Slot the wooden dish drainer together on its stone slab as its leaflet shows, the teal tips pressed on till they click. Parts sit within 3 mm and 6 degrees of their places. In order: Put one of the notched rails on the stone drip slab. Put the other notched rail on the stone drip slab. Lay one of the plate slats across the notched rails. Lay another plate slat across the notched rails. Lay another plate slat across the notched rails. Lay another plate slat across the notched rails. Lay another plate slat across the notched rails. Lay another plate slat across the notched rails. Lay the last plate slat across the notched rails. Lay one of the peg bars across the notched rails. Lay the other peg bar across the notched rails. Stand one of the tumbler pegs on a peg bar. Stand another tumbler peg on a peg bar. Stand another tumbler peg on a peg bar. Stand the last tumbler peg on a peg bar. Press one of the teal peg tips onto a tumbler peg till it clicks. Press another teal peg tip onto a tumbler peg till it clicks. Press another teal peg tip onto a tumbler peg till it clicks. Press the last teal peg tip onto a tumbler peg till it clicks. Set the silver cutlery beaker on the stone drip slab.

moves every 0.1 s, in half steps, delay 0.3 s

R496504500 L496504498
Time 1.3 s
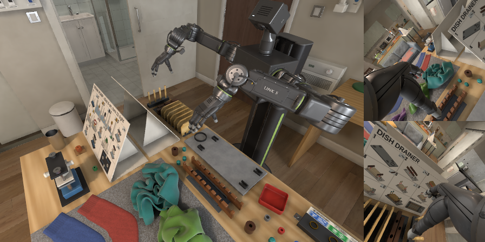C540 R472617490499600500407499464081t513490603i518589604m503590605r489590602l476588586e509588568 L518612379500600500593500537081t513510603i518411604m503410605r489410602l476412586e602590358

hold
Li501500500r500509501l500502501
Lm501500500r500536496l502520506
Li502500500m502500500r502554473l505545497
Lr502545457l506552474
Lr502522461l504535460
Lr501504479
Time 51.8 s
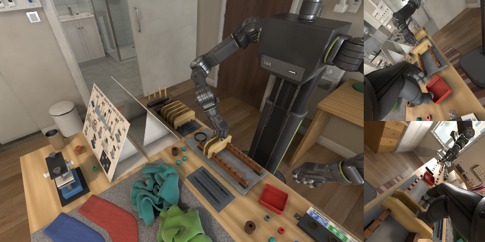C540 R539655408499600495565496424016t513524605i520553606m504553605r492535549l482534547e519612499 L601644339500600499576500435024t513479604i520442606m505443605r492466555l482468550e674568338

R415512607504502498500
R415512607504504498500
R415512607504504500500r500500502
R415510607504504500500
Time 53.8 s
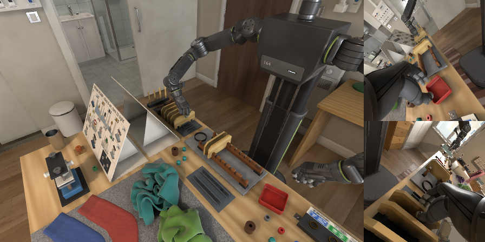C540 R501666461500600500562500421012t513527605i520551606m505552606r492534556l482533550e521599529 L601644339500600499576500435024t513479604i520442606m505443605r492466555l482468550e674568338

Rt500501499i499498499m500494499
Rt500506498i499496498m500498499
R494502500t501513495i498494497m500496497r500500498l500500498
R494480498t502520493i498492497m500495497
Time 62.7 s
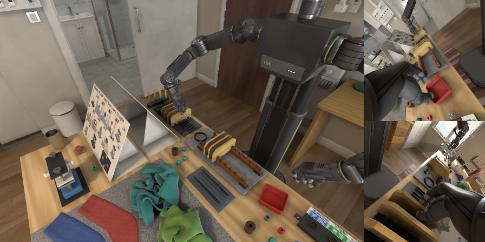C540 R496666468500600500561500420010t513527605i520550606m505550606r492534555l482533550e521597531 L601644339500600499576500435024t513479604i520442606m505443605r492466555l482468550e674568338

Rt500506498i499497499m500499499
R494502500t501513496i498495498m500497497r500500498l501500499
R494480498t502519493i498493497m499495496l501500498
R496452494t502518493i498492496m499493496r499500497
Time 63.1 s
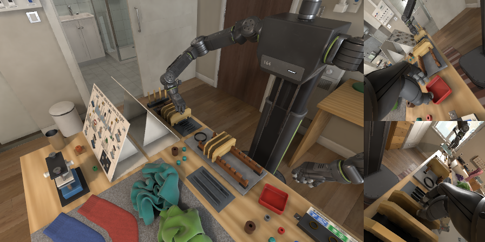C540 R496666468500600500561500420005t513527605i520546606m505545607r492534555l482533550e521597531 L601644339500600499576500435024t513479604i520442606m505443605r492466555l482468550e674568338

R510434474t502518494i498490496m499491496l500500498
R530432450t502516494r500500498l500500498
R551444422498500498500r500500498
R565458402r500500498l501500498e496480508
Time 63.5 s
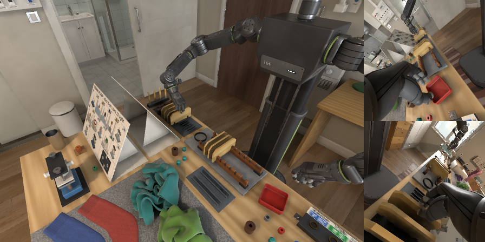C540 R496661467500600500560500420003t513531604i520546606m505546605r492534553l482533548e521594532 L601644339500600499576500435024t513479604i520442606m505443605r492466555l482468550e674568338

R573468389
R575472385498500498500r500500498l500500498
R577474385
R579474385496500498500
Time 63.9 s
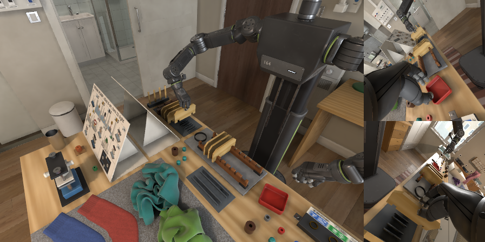C540 R505651455500600500561500420003t513530604i521545606m505546606r492534551l482533546e519594529 L601644339500600499576500435024t513479604i520442606m505443605r492466555l482468550e674568338

R577474385r500501498l500501498
R577474385
R577472385498500498500
R577472385
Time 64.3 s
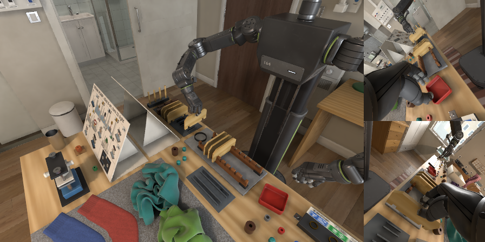C540 R519646436501600499561499421003t513530604i521545606m505546606r492534549l482533544e516600518 L601644339500600499576500435024t513479604i520442606m505443605r492466555l482468550e674568338

R579472385496500498500e493516418
R577474385t502517494r500501499l500501500
R577478387
R573488393
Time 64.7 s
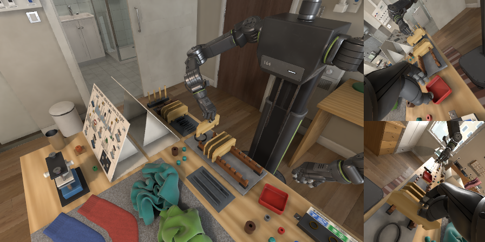C540 R533641417502600499561498421003t513530604i521545606m505546606r492535547l482534543e515605502 L601644339500600499576500435024t513479604i520442606m505443605r492466555l482468550e674568338

R559522412
R540556436
R520578462
R506580484
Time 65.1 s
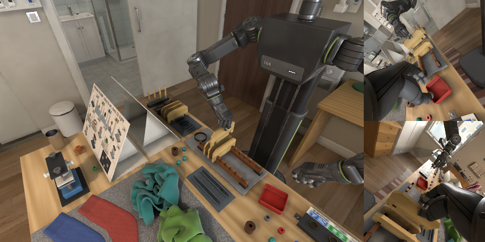C540 R546637398502600497561496421003t513530605i521545606m505546606r492536547l482535543e516608484 L601644339500600499576500435024t513479604i520442606m505443605r492466555l482468550e674568338

R498558494498500500500
hold
R494516498
hold
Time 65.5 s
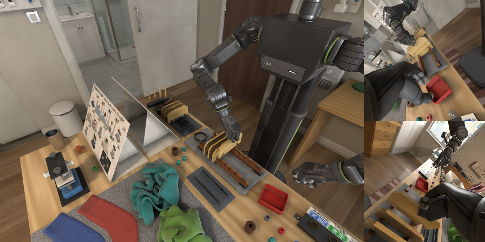C540 R551648392503600497561496421003t513530605i521545606m505546606r492536547l482535543e520613480 L601644339500600499576500435024t513479604i520442606m505443605r492466555l482468550e674568338

hold
hold
Rm499491495l501499502
hold
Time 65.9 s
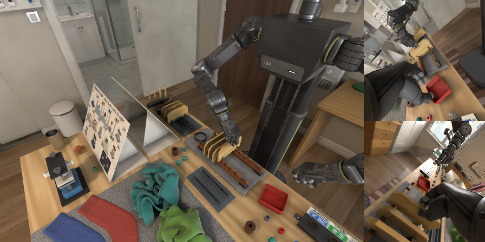C540 R551651392503600496561496421003t513530605i521545606m505546606r492536547l482535543e521613481 L601644339500600499576500435024t513479604i520442606m505443605r492466555l482468550e674568338

hold
Rl501499502
hold
hold
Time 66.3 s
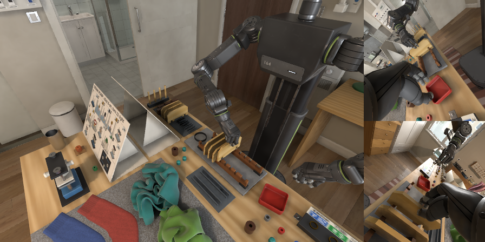C540 R551651392503600496561496421003t513530605i521545606m504546605r492536547l482534544e521613481 L601644339500600499576500435024t513479604i520442606m505443605r492466555l482468550e674568338

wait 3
R498508500
R498512500500502500500
R498518500
R496520500
R496524500
R496524498
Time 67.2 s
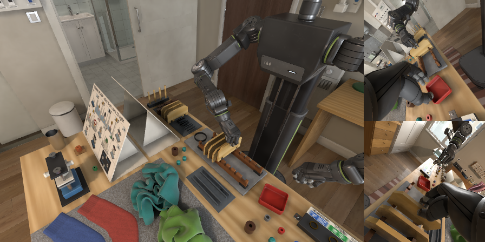C540 R551652392503600496560496420003t513530605i521545606m504546605r492536547l483534546e521614481 L601644339500600499576500435024t513479604i520442606m505443605r492466555l482468550e674568338

R496524498
R496524496502500498500
R494524496504500498500
R494526496506500498500
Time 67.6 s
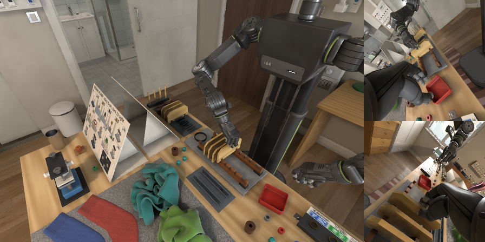C540 R551655392503600496560495420003t513530605i521545606m504546605r492536547l483534546e522615481 L601644339500600499576500435024t513479604i520442606m505443605r492466555l482468550e674568338

R494526496
R494522496504500500500
R496516496
hold
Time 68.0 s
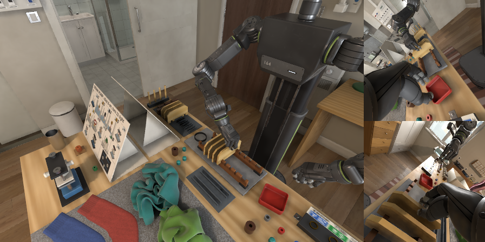C540 R551658392504600498560497420003t512530605i521545606m504546605r492536547l483534546e523616480 L601644339500600499576500435024t513479604i520442606m505443605r492466555l482468550e674568338

hold
hold
R494504498t501509498i499495499m500496498l500499501
Rt501500500i500500501m500499500l500500501
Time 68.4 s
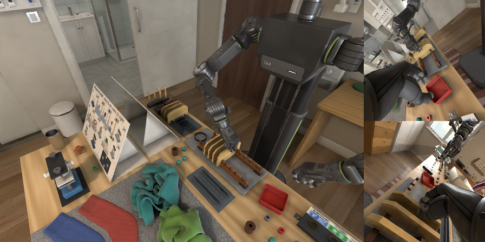C540 R551660392503600499560498420003t512530605i521545606m504546605r492536547l483534546e523616480 L601644339500600499576500435024t513479604i520442606m505443605r492466555l482468550e674568338

R494502498t500499500i500501500m500501500l500501500
R494500498t500499500i500502500m500502500l500501499
R494482498t500498499i500503499m500502499
R492464502t500498499i500505500m500503500
R482456516t500495499i499508498m500506500r500499503l500500501
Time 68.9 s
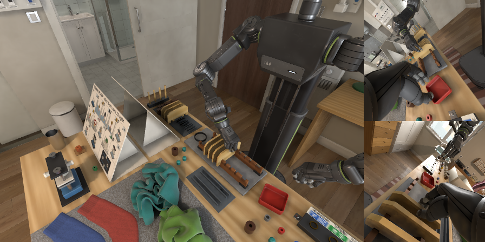C540 R551659392503600499560498420006t512527605i521545606m504547606r492536547l482534546e523616480 L601644339500600499576500435024t513479604i520442606m505443605r492466555l482468550e674568338

R468464538t500497500i500507499m501506500l500500502
R448480564t500499500i500505499m501504500r500498506
R433496584i500502500
R423508597502498500500l500500501
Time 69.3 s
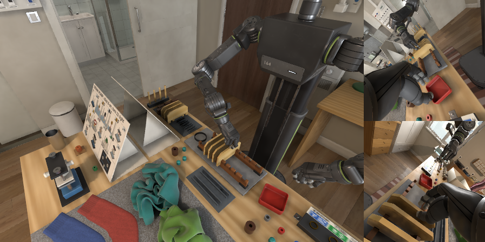C540 R549653394503600499560498420016t512524604i520552605m504552605r492535549l482534546e521614482 L601644339500600499576500435024t513479604i520442606m505443605r492466555l482468550e674568338

R419512603r500500502l500500501
R417514605r500500502l500500501
R417514605r500500502l501499502
R415516607502498502500
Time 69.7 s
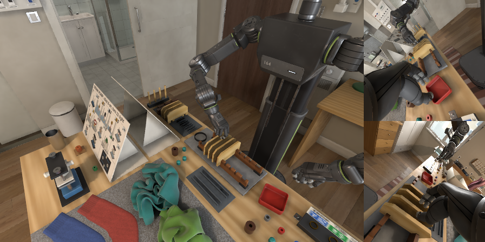C540 R538652410503600499560498420017t512524604i520554605m505554605r492533553l482534548e518610497 L601644339500600499576500435024t513479604i520442606m505443605r492466555l482468550e674568338

R415514607
R415514607
R415514607e511436606
R415514607502500502500e515438598
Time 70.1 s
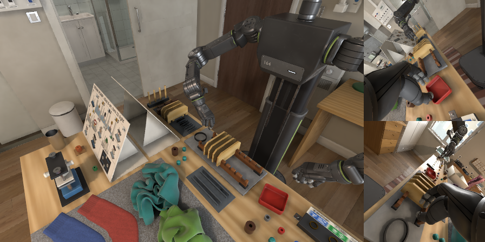C540 R525654428502600499561498420017t512524604i520554605m505554605r492533555l482533550e517605513 L601644339500600499576500435024t513479604i520442606m505443605r492466555l482468550e674568338

R413514607e517438592
R415514607e521442584
R413514605e521442578
R415514605500500502500
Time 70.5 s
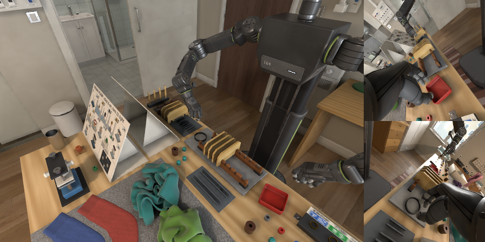C540 R512655446501600500561499421017t512524604i520554605m505554605r492533555l482533550e519598525 L601644339500600499576500435024t513479604i520442606m505443605r492466555l482468550e674568338

R417516603
R423522591
R435530578502500502500
R456546552
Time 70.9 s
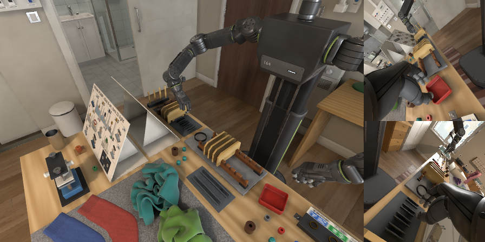C540 R499657464501600499561499421017t512524604i520554605m505554605r492533555l482533550e520593532 L601644339500600499576500435024t513479604i520442606m505443605r492466555l482468550e674568338

R472554526
R486546508
hold
hold
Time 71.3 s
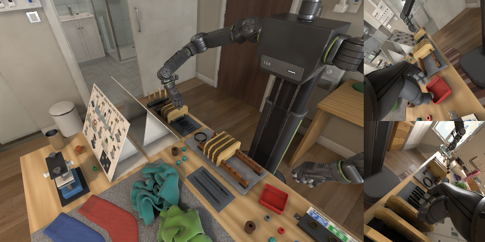C540 R491662474501600500561499421017t512524604i520554605m505554605r492533555l482533550e521594532 L601644339500600499576500435024t513479604i520442606m505443605r492466555l482468550e674568338

hold
hold
Rt500502500i500498500m500497500
R492508498t500504500i500495500m500495500
Rt500504500m500495500
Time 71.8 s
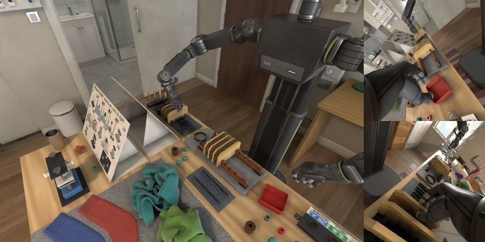C540 R491665474500600500561500421017t512524604i520554605m505554605r492533555l482533550e521596531 L601644339500600499576500435024t513479604i520442606m505443605r492466555l482468550e674568338

Rt500504500i500495500m500495500
R494506500t500504500i500495500m500495500
Rt500504500i500495500m500495500
Rt500499500i500495500m500500499
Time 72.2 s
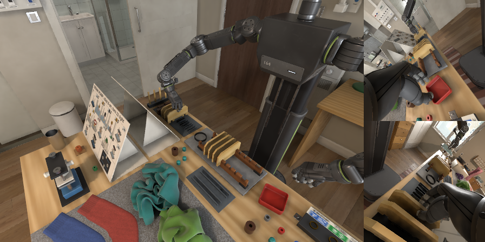C540 R491666474500600500561500421008t513528604i520550605m505549605r492533555l482533550e521596531 L601644339500600499576500435024t513479604i520442606m505443605r492466555l482468550e674568338

R494502500t501504499i499498500m500498499
R494482500t501511496i499497498m500495497r500501499l500500499
R494456496t502518494i498494497m500492497r500500497l500500498
R502426486t502518493i498493496m500492496
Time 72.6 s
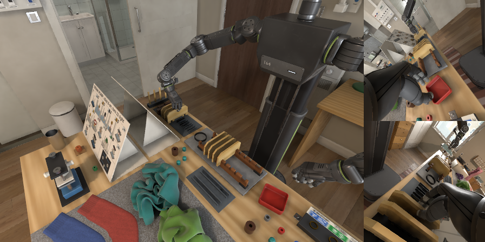C540 R491665474500600500561500421006t512528605i520546606m505547605r492533555l482533550e521596531 L601644339500600499576500435024t513479604i520442606m505443605r492466555l482468550e674568338

R514410470i498492497l501500498
R534422442t502516494m499491496r500500498l501500498
R553444418r500500498
R567468400498500498500r500500498l500500498
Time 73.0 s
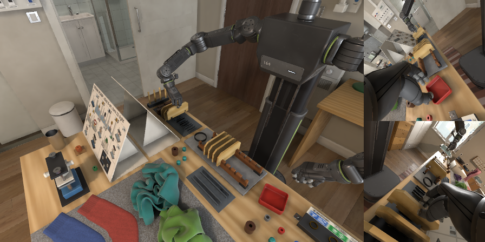C540 R492655473500600501561501421003t513531604i520547605m506546605r492533552l482533548e521591534 L601644339500600499576500435024t513479604i520442606m505443605r492466555l482468550e674568338

R571478393e498490502
R575484389r500500498l500500498e494498492
R575484389496500498500e492504484
R577484389
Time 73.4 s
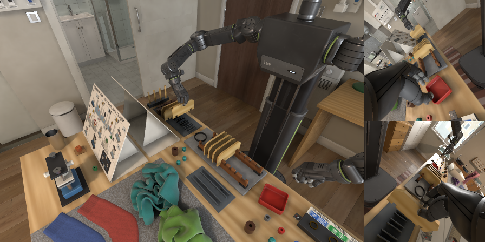C540 R503647458500600501561500421003t513531604i520547605m506546606r492533550l483533546e519591532 L601644339500600499576500435024t513479604i520442606m505443605r492466555l482468550e674568338

R575484389
R575484389t501515494m499491495r499501499l500501499
R575484389498500498500
R575484389
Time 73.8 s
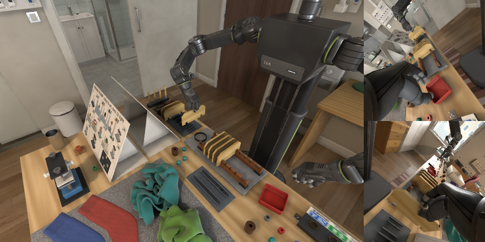C540 R516643440501600499561499421003t513531604i520547605m506546606r492533549l483533544e516596523 L601644339500600499576500435024t513479604i520442606m505443605r492466555l482468550e674568338

R575484389
R575484389496500500500
R575484389t501516494i499493497r500501499l500501499
R575484389496500498500
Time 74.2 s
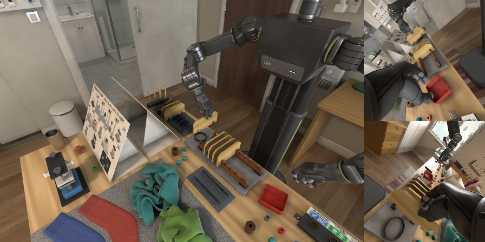C540 R530640421502600499561498421003t513530604i520546605m507545605r491534548l482534543e514602508 L601644339500600499576500435024t513479604i520442606m505443605r492466555l482468550e674568338

R575486389e505512404
R573490391
R569502397
R555532416
